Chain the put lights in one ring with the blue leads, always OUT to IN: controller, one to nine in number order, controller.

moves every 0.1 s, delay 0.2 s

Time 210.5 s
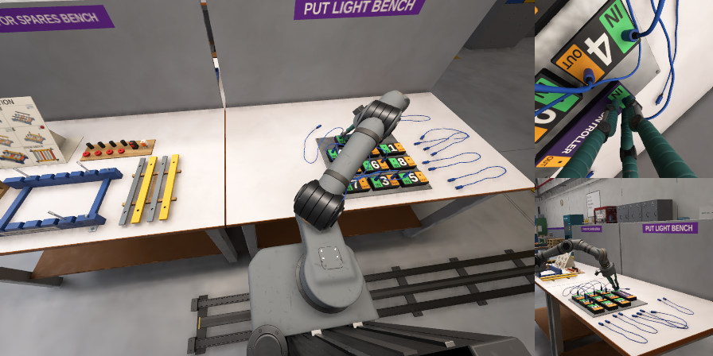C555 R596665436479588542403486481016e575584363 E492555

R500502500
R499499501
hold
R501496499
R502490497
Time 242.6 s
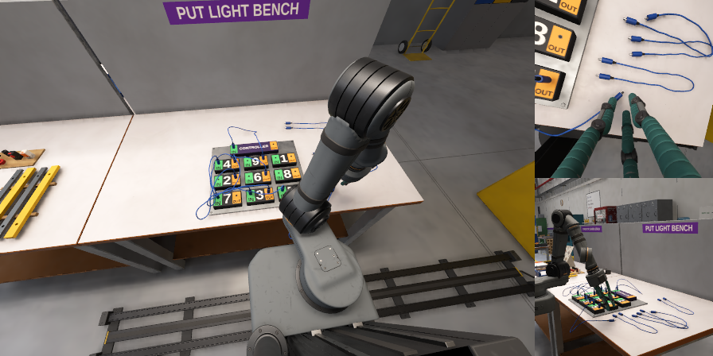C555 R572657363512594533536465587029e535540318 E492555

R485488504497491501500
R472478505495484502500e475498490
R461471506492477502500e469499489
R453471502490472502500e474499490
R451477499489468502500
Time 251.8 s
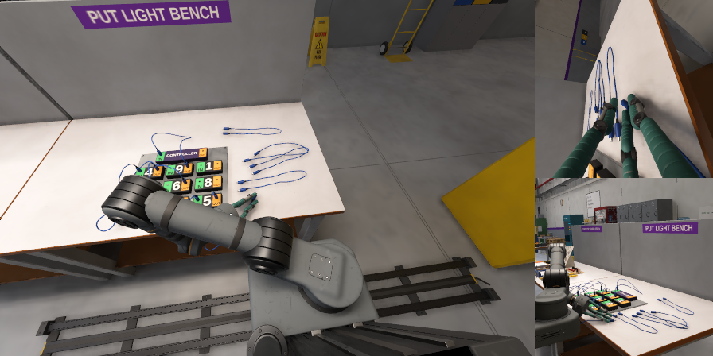C555 R483675350555543572556545430019e433585299 E492555

hold
hold
hold
R500497501499500501500
R499490501498500502500
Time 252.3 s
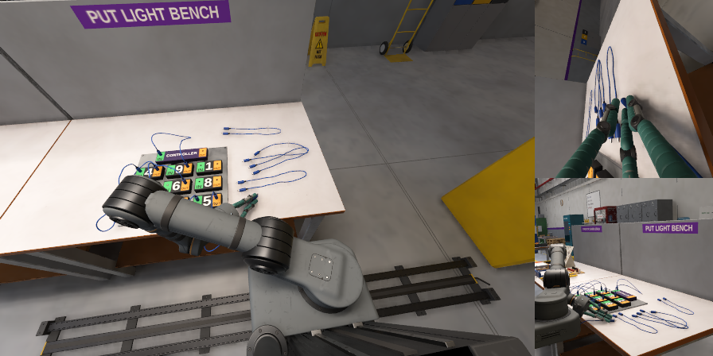C555 R483675350554543572556545430017e433585298 E492555

R496476501497501503500
R493464501495502506500
R489456502492502508500
R487452503490502509500
R481454504488503511500
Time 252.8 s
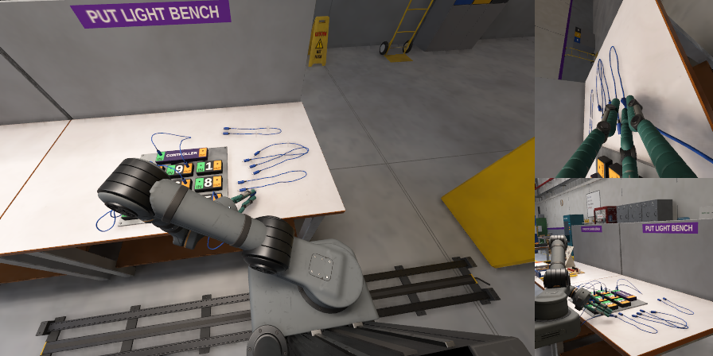C555 R481663351551553568552544426017e448561299 E492555

R471459505486503514500
R459471507484504516500
R447485509482504518500
R438495511480503519500
R435499511480502520500
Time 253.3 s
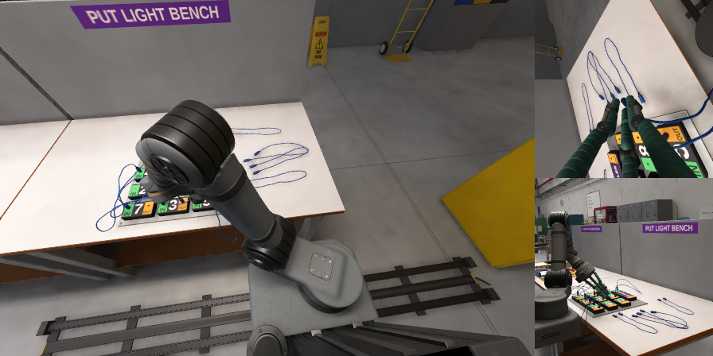C555 R464643354537580547537534413017e475544300 E492555

R435500511480503521500
R434500511479503522500
R434500511479503523500
R434501511480503523500
R435502511480504522500
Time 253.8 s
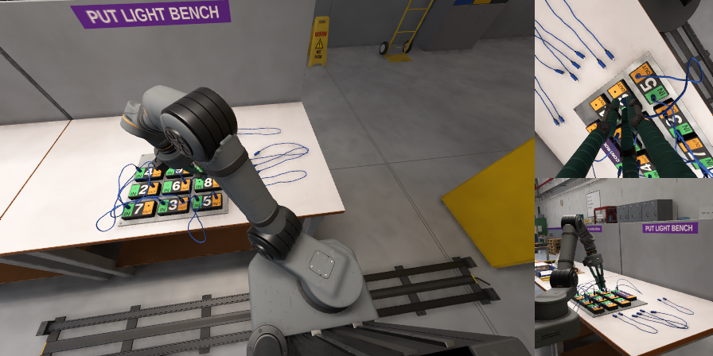C555 R431641359507599511522509403017e470552320 E492555

R437504510480504521500
R446512509483503519500
R458522506487502515500
R471524503491502511500
R483520502495501507500
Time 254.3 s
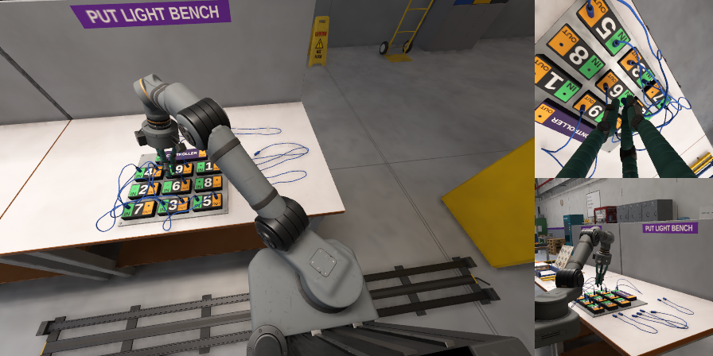C555 R400645365473594479518483403017e462573341 E492555

R492512501498501504500
R497505500
hold
hold
hold
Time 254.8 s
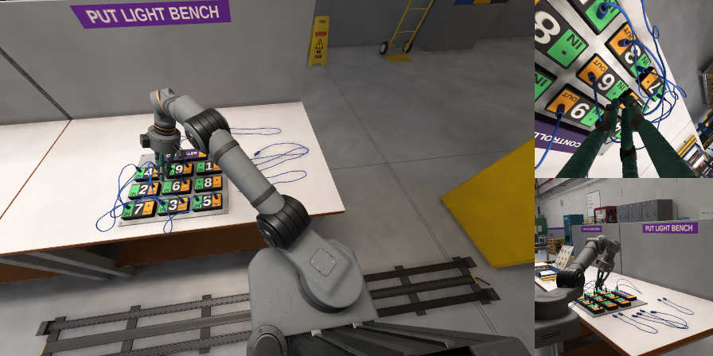C555 R394652366464589473518478404017e461578344 E492555

hold
hold
hold
hold
hold
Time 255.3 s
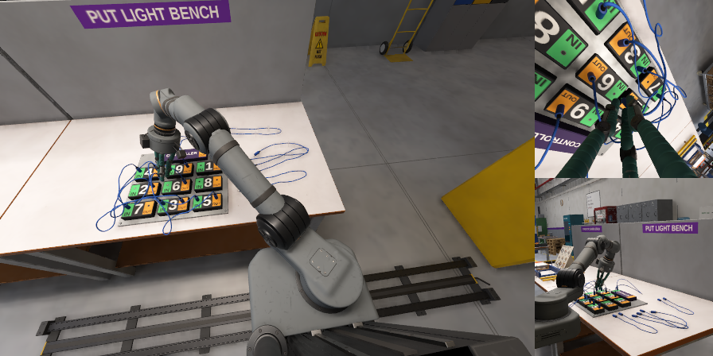C555 R394652366465590473518478404017e461578344 E492555

R499506502
R498512504
R498517505
R498518504
R498513502
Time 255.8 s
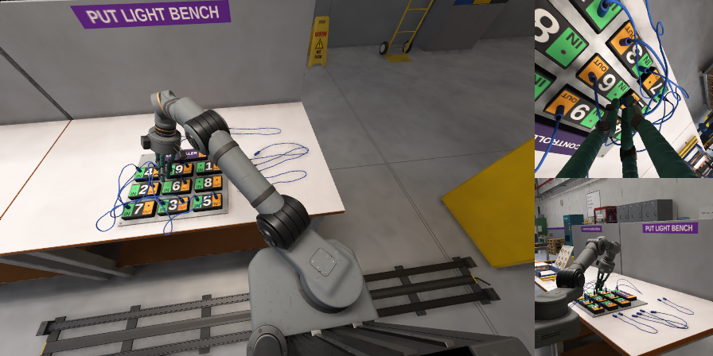C555 R393656366465590473518478404017e460582345 E492555

R499507501
R500503500
hold
hold
hold
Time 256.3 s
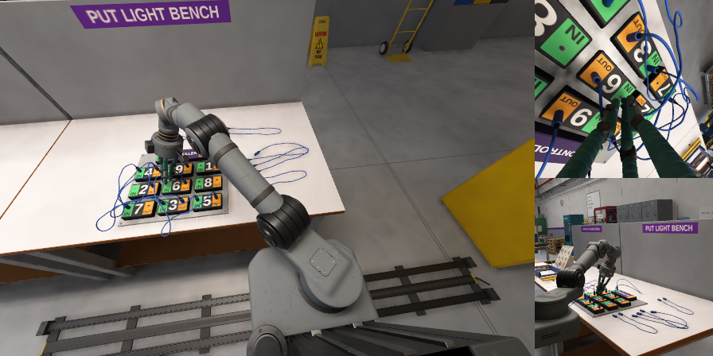C555 R393661367465590473518478404017e460584346 E492555

hold
R501501500
R501502500
R501503500
R500506500
R500509500
R500512499
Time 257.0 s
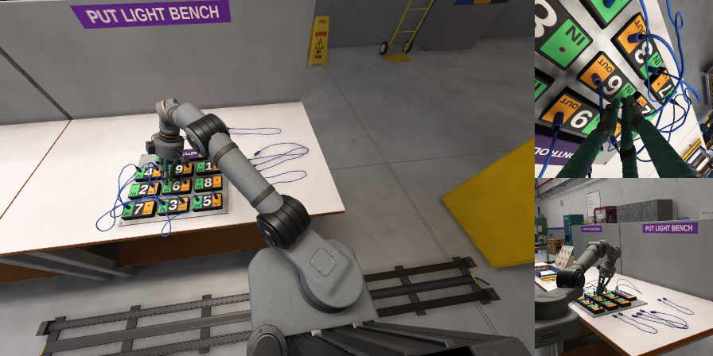C555 R393662367464589473518478404017e460584346 E492555

R500513499
R500514499
R500512499
hold
hold
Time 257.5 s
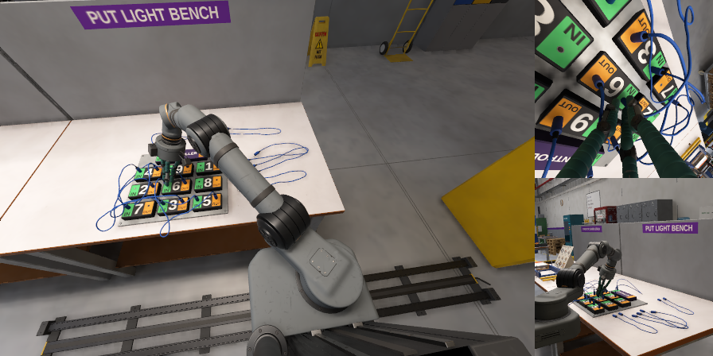C555 R393664368463589473518478404017e459585347 E492555

hold
R500506499500499497512
R500501500
R500499500
R501496500
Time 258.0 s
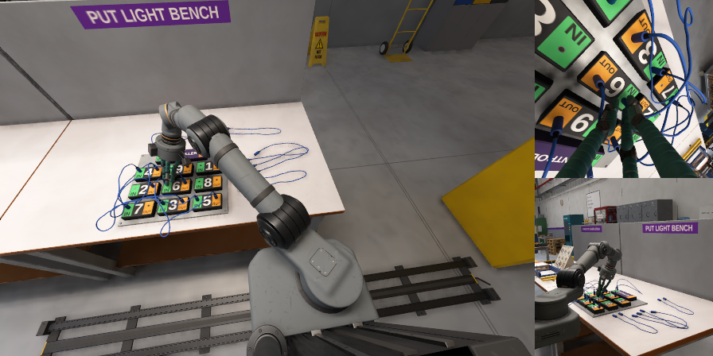C555 R393665367465589472518477404023e460586346 E492555

R502494501
R503490503
R506480504500502501500
R511470504499504501500
R517461504496508501500e517472496
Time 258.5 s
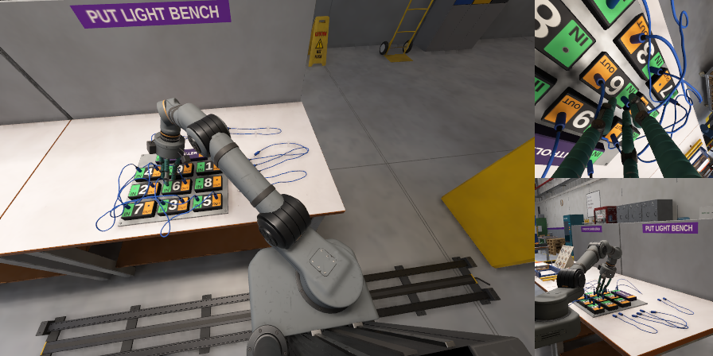C555 R395660368464589473517478404029e461582346 E492555

R524460502494512502500e524463493
R534469500491517504500e534457490
R545479499489520504500e541459491
R553489500488521504500e544466493
R558497500487522504500
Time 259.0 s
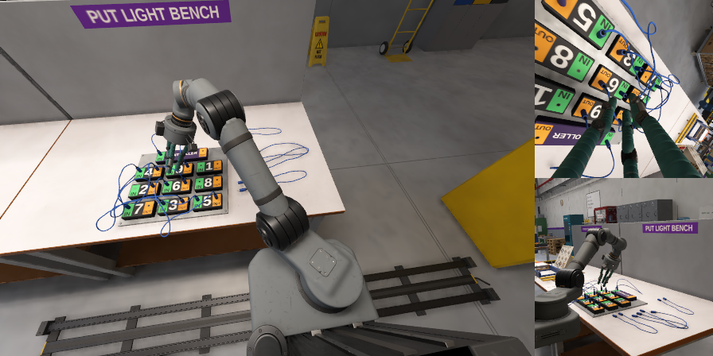C555 R410642370452584474493466406029e477562342 E492555

R560500499485522505500
R560500498484521505500
R560500499483520505500
R560500500483519505500
R560499500482518505500
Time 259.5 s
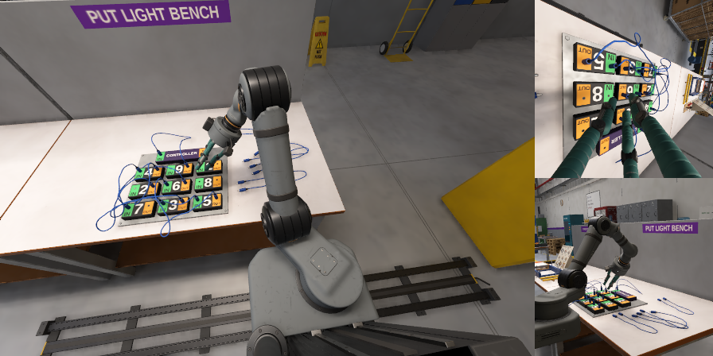C555 R442641369434571477463442428029e501551341 E492555

R560500500481517505500
R558504500481516505500
R553510500482515506500
R544522500484513505500
R534533500486510504500
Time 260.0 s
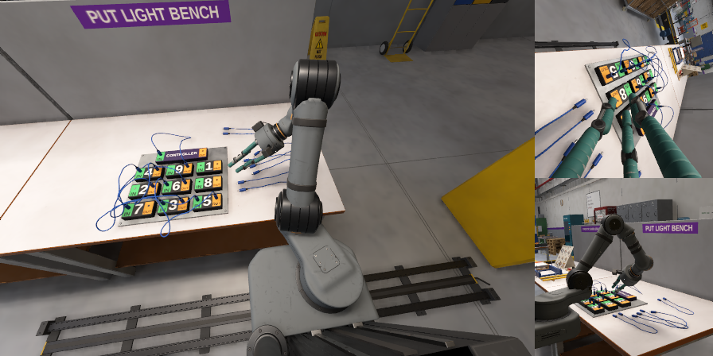C555 R474643369419556481452419465029e526553350 E492555

R526539500488508503500
R521540500490507502500
R515531500494505501500
R508519500497503500500
R504509500498501499500
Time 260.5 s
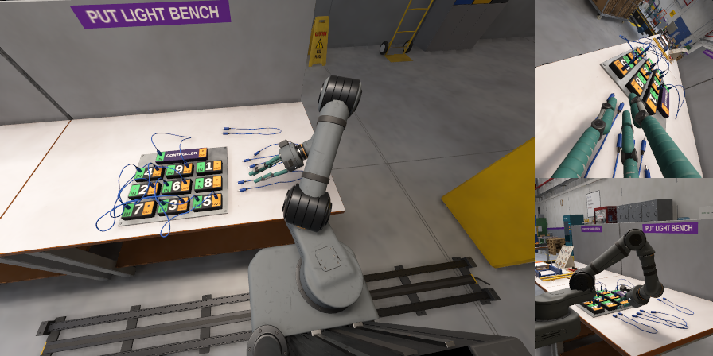C555 R487661368413546483455411490029e545571365 E492555

hold
R500500500
hold
hold
hold
